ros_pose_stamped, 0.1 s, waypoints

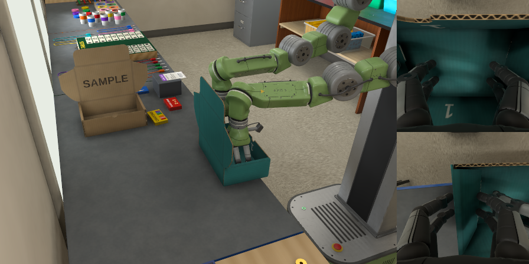R 606 -128 797, 0 11 -99, 3 99 11, 43, tips 18 -25 147, 18 34 147, -18 34 147, -18 -25 147. L 619 12 777, 1 -1 -100, 6 100 -1, 101, tips 18 58 146, 18 -59 147, -18 -58 147, -18 58 146. Base. Camera 1080 884 1534, -29 -79 -55, -94 35 0
right_pose: {position: {x: 0.6057, y: -0.1282, z: 0.7970}, orientation: {x: -0.014, y: -0.998, z: -0.057, w: 0.001}}
right_gripper: {position: 0.0426}
right_thumb: {thumb_x: 0.0181, thumb_y: -0.0246, thumb_z: 0.1467}
right_index: {index_x: 0.0184, index_y: 0.0340, index_z: 0.1467}
right_middle: {middle_x: -0.0184, middle_y: 0.0342, middle_z: 0.1472}
right_ring: {ring_x: -0.0184, ring_y: -0.0252, ring_z: 0.1467}
left_pose: {position: {x: 0.6194, y: 0.0117, z: 0.7769}, orientation: {x: 0.030, y: 1.000, z: -0.003, w: 0.006}}
left_gripper: {position: 0.1007}
left_thumb: {thumb_x: 0.0184, thumb_y: 0.0579, thumb_z: 0.1465}
left_index: {index_x: 0.0184, index_y: -0.0588, index_z: 0.1469}
left_middle: {middle_x: -0.0184, middle_y: -0.0579, middle_z: 0.1471}
left_ring: {ring_x: -0.0184, ring_y: 0.0584, ring_z: 0.1464}
base: {forward: 0.0000, left: 0.0000, turn_left: 0.000}

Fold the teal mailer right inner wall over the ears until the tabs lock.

right_pose: {position: {x: 0.6113, y: -0.1303, z: 0.7910}, orientation: {x: -0.015, y: -0.999, z: -0.036, w: 0.001}}
right_gripper: {position: 0.0339}
right_thumb: {thumb_x: 0.0181, thumb_y: -0.0181, thumb_z: 0.1467}
right_index: {index_x: 0.0184, index_y: 0.0304, index_z: 0.1462}
right_middle: {middle_x: -0.0184, middle_y: 0.0305, middle_z: 0.1466}
right_ring: {ring_x: -0.0184, ring_y: -0.0176, ring_z: 0.1463}
left_pose: {position: {x: 0.6156, y: 0.0129, z: 0.7607}, orientation: {x: 0.029, y: 1.000, z: 0.000, w: 0.002}}
left_gripper: {position: 0.0858}
left_thumb: {thumb_x: 0.0184, thumb_y: 0.0580, thumb_z: 0.1457}
left_index: {index_x: 0.0184, index_y: -0.0493, index_z: 0.1484}
left_middle: {middle_x: -0.0184, middle_y: -0.0575, middle_z: 0.1464}
left_ring: {ring_x: -0.0184, ring_y: 0.0454, ring_z: 0.1484}
base: {forward: 0.0002, left: -0.0002, turn_left: 0.000}
